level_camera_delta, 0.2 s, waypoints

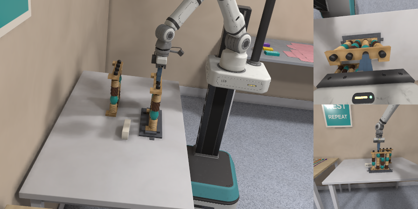R 89 648 1533, -1 100 -1, 0 -1 -100, 0. Base. Camera 916, 6 46 89, 99 -12 0

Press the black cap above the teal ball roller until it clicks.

R500496499501500499501
